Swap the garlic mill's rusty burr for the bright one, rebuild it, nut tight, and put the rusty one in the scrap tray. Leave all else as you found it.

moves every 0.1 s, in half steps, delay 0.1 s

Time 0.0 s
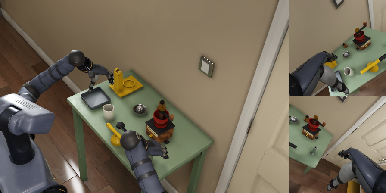C544 R518803474500600500582500557096t515488623i521606624m504606625r487607622l472604602e528783391 L460796573500600500418500443096t515512623i521394624m504394625r487393622l472396602e379799562

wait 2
Li501500500r500511501l500502501
Li502500500m501500500r500542494l502524507
Lm502500500r502564467l506554496
Li502500500r503553448l507562468
Lr502525452l504540454
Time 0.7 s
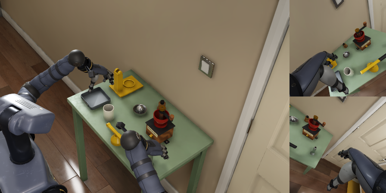C544 R518803474500600500582500557096t515488623i521606624m504606625r487607622l472604602e528783391 L460796573500600500418500443096t515512623i523395624m505394625r488435615l474421609e379799562

Ll502513464
hold
Lr500500498
Lr500500499l501500498
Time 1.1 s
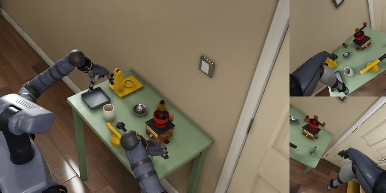C544 R518803474500600500582500557096t515488623i521606624m504606625r487607622l472604602e528783391 L460796573500600500418500443096t515512623i524395624m506394625r490460567l478461564e379799562

Ri501500500r500489501l500498501
Ri502500500m501500500r500458494l502476507 Ll500500498
Rm502500500r502436467l506446496 Ll500500498
Rm502500500r503447447l507438468
Ri501500500r502475452l504460454 Ll500500498
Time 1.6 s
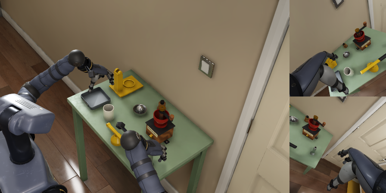C544 R518803474500600500582500557096t515488623i523605624m505606625r488565615l474579609e528783391 L460796573500600500418500443096t515512623i524395624m506394625r490460566l479461561e379799562

hold
Rl501500485
Rr500500498l501500497
Rl501500498
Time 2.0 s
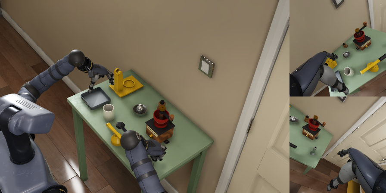C544 R518803474500600500582500557096t515488623i524605624m506606625r490540567l478539564e528783391 L460796573500600500418500443096t515512623i524395624m506394625r490460566l478461560e379799562

R497502503500500503500
R491504508504500507500r500500499l500500498
R484506512505500511500l500500498e500496503
R478508518505500517500e501490501
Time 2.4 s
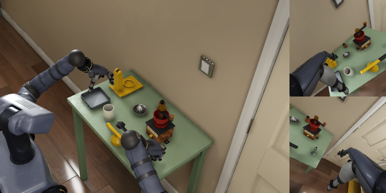C544 R517803476496600502582502557096t515488623i524605624m506606625r490540566l478539561e528783391 L460796573500600500418500443096t515512623i524395624m506394625r490460566l478461560e379800562

R473508523508500523500e501492501
R463510527511500529500e500494506
R457510530510502534500e500494508
R452506534512506538500e500492511
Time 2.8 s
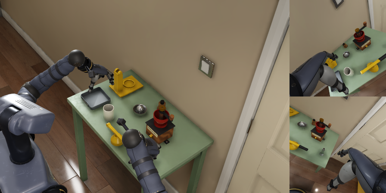C544 R510805480481598506581512557096t515488623i524605624m506606625r490540566l478539560e528782392 L460796573500600500418500443096t515512623i524395624m506394625r490460566l478461560e379800562

R447502537512508544500e501490507
R441498540513510551500e500490508
R438492542513514557500e500490511
R438484542510520562500e501490507
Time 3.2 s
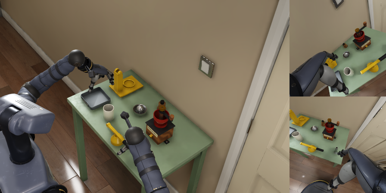C544 R496805490447583518576537554096t515488623i524605624m506606625r490540566l478539560e529779395 L460796573500600500418500443096t515512623i524395624m506394625r490460566l478461560e379799562

R439472547508524570500e501488507
R444460551508528575500e500486511
R452452554505534581500e500486511
R463440560501540585500e500486514
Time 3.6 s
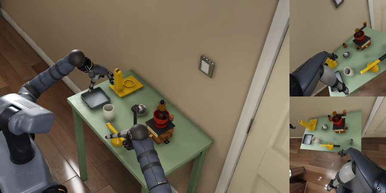C544 R483799499420552532560566545096t515488623i524605624m506606625r490540566l478539560e529777397 L460796573500600500418500443096t515512623i524395624m506394625r490460566l478461560e379799562

R477428566498544590500e500484517
R488418572493546597500e499484523
R499412575489546602500e495482530 Le500502500
R509406579483546607500e493480537 Le500502500
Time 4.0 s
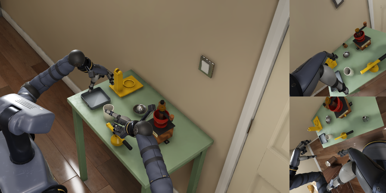C544 R477779516422490561510595528096t515488623i524605624m506606625r490540566l478539560e528772403 L460796573500600500418500443096t515512623i524395624m506394625r490460566l478461560e379799562

R518404583479544611500e492480541
R526410583474542615500e489478549
R535420583470540619500e487482548
R542432579470538622500e485480551
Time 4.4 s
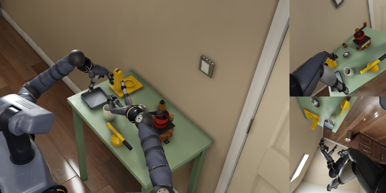C544 R484758535471457585441578520096t515488623i524605624m506606625r490540566l478539560e526768413 L460796573500600500418500443096t515512623i524395624m506394625r490460566l478461560e379799562

R546448575470536625500e482476550
R549464572468534627500e480478546
R551480568468534627500
R547496561470534625500
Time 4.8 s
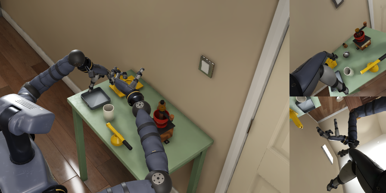C544 R494749550523475594406517528096t515488623i524605624m506606625r490540566l478539560e522764421 L460796573500600500418500443096t515512623i524395624m506394625r490460566l478461560e379800562

R540510553471534624500
R534522548473536622500e472478543
R533538540474542621500e469480546
R532552531474550613500e469488546
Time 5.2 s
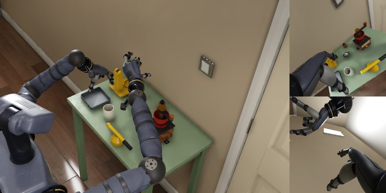C544 R504753562545531584435447554096t515488623i524605624m506606625r490540566l478539560e517759431 L460796573500600500418500443096t515512623i524395624m506394625r490460566l478461560e379800562

R532568519473554597500e469496546
R531578504470556578500e471502542
R530582488469554563500e474500536
R527574477468554550500
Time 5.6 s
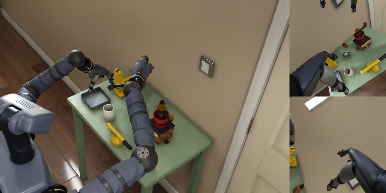C544 R511769565533576557507438578096t515488623i524605624m506606625r490540566l478539560e510757440 L460796573500600500418500443096t515512623i524395624m506394625r490460566l478461560e379800562

R526558467468554542500
R528538460471554536500
R534514454477554531500e474474519
R540490449481554524500e474464513
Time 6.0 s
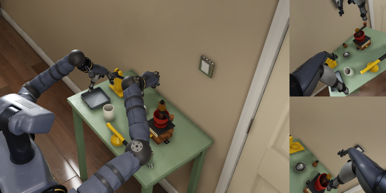C544 R517783557520594527555467576096t515488623i524605624m506606625r490540566l478539560e505757446 L460796573500600500418500443096t515512623i524395624m506394625r490460566l478461560e379799562

R538470444484554518500e471462513
R534460443487554515500e470462512
R528452446491550514500e471460513
R521452450493546513500e472466508
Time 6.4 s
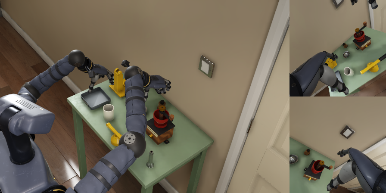C544 R525777544511599508588487546096t515488623i524605624m506606625r490540566l478539560e498747449 L460796573500600500418500443096t515512623i524395624m506394625r490460566l478461560e379799562

R513456452493542510500e472470508
R508460456494536508500e476474506
R504464460497530508500e482478504
R501470466498526507500e484482504
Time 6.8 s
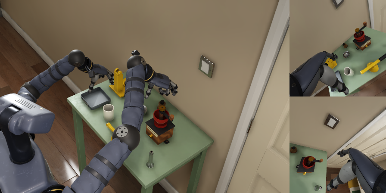C544 R528769535505600502598495522096t515488623i524605624m506606625r490540566l478539560e494742450 L460796573500600500418500443096t515512623i524395624m506394625r490460566l478461560e379799561

R499476473498522504500e484486504
R498480480497516503500e486490505
R498486486497510503500e490492501
R499492493499506501500
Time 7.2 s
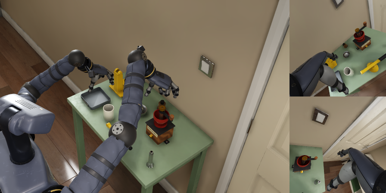C544 R527763529501600500600499505096t515488623i524605624m506606625r490540566l478539560e491739450 L460796573500600500418500443096t515512623i524395624m506394625r490460566l478461560e379800562

hold
hold
hold
B504500503
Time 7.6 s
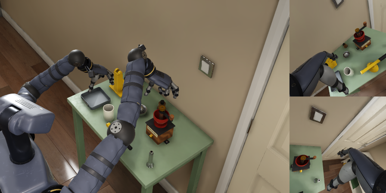C544 R527762528500600500600500502096t515488623i524605624m506606625r490540566l478539560e490738451 L460796573500600500418500443096t515512623i524395624m506394625r490460566l478461560e379799562

B514500512
B528501525
L504504507 B541501536
R505508511 L504506510 B551502543
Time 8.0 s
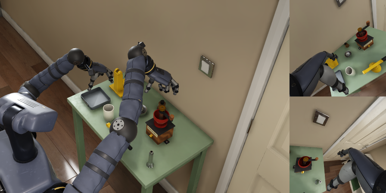C544 R528762538501600500600499508096t515488623i524605624m506606625r490540566l478539560e497738463 L458795580500600500421500439096t515512623i524395624m506394625r490460566l478461560e379799566

B558502549
B560503552
B559503551
B554502546
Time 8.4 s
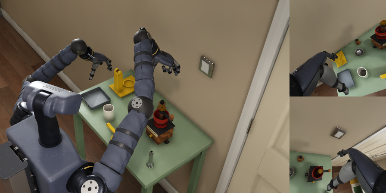C544 R530763572500600500598500522096t515488623i524605624m506606625r490540566l478539560e510738493 L455796603500600500431500428096t515512623i524395624m506394625r490460566l478461560e377799577

B546502538
B535501530
B521501518
R497494489 L499496490
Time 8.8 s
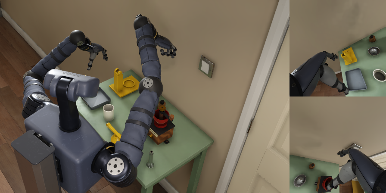C544 R528763596500600499595500532096t515488623i524605624m506606625r490540566l478539560e515738510 L450796619500600499438499421096t515512623i524395624m506394625r490460566l478461560e376799583

L499494490
hold
R501498499
hold
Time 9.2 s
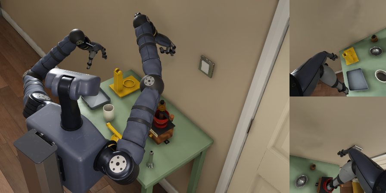C544 R528762596500600500594500533096t515488623i524605624m506606625r490540566l478539560e517738512 L450795619500600500439500421096t515512623i524395624m506394625r490460566l478461560e376799584

hold
hold
hold
hold
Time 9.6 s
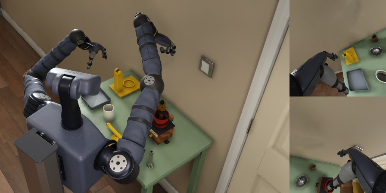C544 R528762597500600500594500533096t515488623i524605624m506606625r490540566l478539560e517738512 L450796620500600500439500421096t515512623i524395624m506394625r490460566l478461560e376799584

hold
R503512492500510500500t500505501i500491501m500494500 L517504492500508500500t500495501i500509501m500506500
R503526477500522500500t500512501i500485501m500488500 L535508478500516500500t500488501i500515501m500512500
R508542462500536500500i500486501m500488500 L559512463500526500500i500514500m500512500
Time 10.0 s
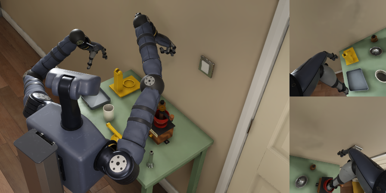C544 R528763596500600500595500530096t515489623i524603625m506605625r490540566l478539560e517738512 L451796619500600500437500422096t515511623i524397625m506395625r490460566l478461560e377800584

R511554451500546500500t500513500i500489500m500488500 L575516454500534500500t500487500i500511500m500512500
R513568444500556500500t500512500i500489500m500488500 L586518448500538500500t500487500i500512500m500512500
R513574438499564501500t500514500i500489500m500488500e531518492 L588520447500540500500t500486500i500513500m500512500
R512578434499566501500t500513500i500489500m500488500e523498489 L583520451500538500500t500487500i500512500m500512500
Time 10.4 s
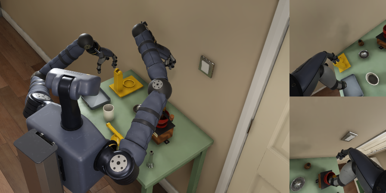C544 R530777585500600501600500492064t515506624i524584626m506587625r490540566l478539560e527743510 L468800609500600500419500442063t515493624i524417625m506413625r490460566l478461560e390804586

R510576432499568501500t500511500i500495500m500489500e516488485 L575516454499536499500t500488500i500505500m500512500
R510576432499568501500t500503500i500495500m500495500e516494488 L558512462500528497500t500491500i500505500m500510500
R512576437499566501500t500502500m500496500e519504491 L539508474501518499500t500498500i500504500m500505500
R510572446499560501500e520516498 L520504489500508500500t500498500m500503500
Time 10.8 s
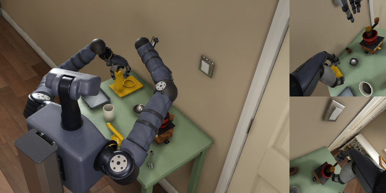C544 R532791572500600501587500451044t515518624i524576626m506576625r490540566l478539560e530742508 L482803600500600500408500461040t515481624i524425625m506425625r490460566l478461560e398806586

R507564461499552501500t500510499i500494499m500494499r500501498l501500498e517524500 Lt500498500
R503550475499540501500t500503500i500498500m500498500r500501500l501500499e511524503 Lt501489498i499505499m500506498r500500498l501500498
R502534487500526500500t500500501i500501500m500501500r500500501 Lt500497500i500502500m500502500r500500499l501500500
R500516494500512500500t500496500 Lt500501500i500499500m500499500
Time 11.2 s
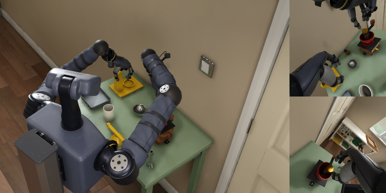C544 R534805564500600500562500422034t515523624i524571625m506572625r490541565l479539559e534746507 L484804599500600500407500464033t515477624i524429625m506429625r490460566l478461559e400806586

Rm500502500 Lr500500501
R500500500t500499500
hold
R499502501
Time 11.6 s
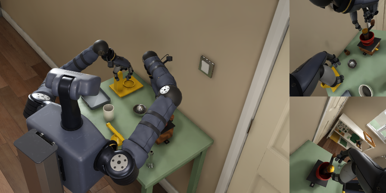C544 R534807563500600500558500418041t515519624i524574626m506575625r490540566l479539559e535747507 L484804599500600500407500464034t515478624i524428625m506428625r490460566l479461559e400806586

R500512503
R501526501e507524507
R501536501
R501536501t500505500i500495500m500496500
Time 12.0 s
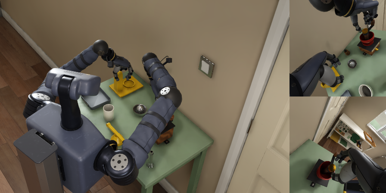C544 R534811563500600500558500418041t515519625i524574626m506575625r490540566l479539559e535750508 L484804599500600500407500464035t515478624i524428625m506428625r490460566l479461559e400806586

R501532501t500513500i500487500m500488500
R500526500t500513500
R500514500t500504499i500497499m500498499
Rt501515495i499493497m500495497r500500498l500500499
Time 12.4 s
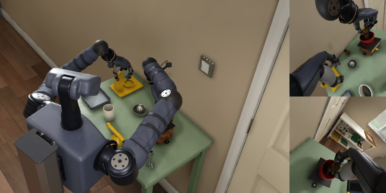C544 R534817564500600500558500418023t515527625i524565626m506566626r490540566l479539559e536754509 L484804599500600500407500464035t515478624i524428625m506428625r490460566l479461559e400806586

Rt503530487i498486494m500488494r500500497l500500497
Rt505539482i497480493m499482492
Rt504536483r500500497
R500500497t504536483i497480493m499481492r500500497l501501498
Rl501501498
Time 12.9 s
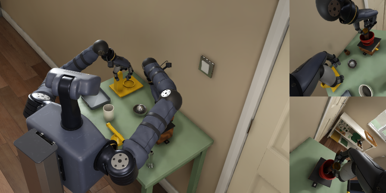C544 R534817564500600500558500418019t516531624i524565625m505566624r490540563l479539556e536754509 L484804599500600500407500464035t515478624i524428625m506428625r490460566l479461559e400806586

R499500499500492500500r500500497l501501498
R500500500500454500500t503537482i496481493l500500498e502464487
R501500499500412500500r500501497l500500498
R501500499500392500500
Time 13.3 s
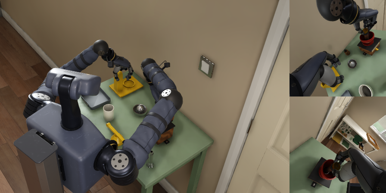C544 R534817564500600500568500427019t518531624i525565625m505565624r490540560l479540554e536751508 L484804599500600500407500464035t515478624i524428625m506428625r490460566l479461559e400806586

R501500501500386500500t496537482i497478492m501486494r500501498l500501498
R503500503500386500500
R501500504500386500500t493537482r500501498e556476431
R501500501500388500500t496536483i498480493l500501499
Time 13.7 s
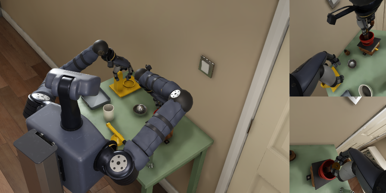C544 R534817563500600500600500500019t520530624i523565625m506564624r490541558l478541552e546743497 L484803599500600500407500464035t515478624i524428625m506428625r490460566l479461559e400806586

R503502500499388501500t499535484i498482493e563498418
R504502499500388503500t502533485i497484494r499502499
R504502499501390501500t504530488i497488495m499486494e556520417
R504502499501402501500t504522492i498492497m499490496e540518432
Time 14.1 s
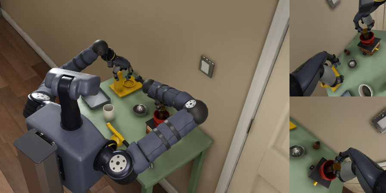C544 R534817564500600499559501581019t511530624i524562625m507566625r490542556l478542551e561744476 L484804599500600500407500464035t515478624i524428625m506428625r490460566l479461559e400806586

R506500500501416501500t504518494i499494498m500492497e527512450
R506502503501424501500t504515496i499495499m500493498
R504502502500428500500t503515496
R504500502500432503500t503520494i498493498m500491497e516530485
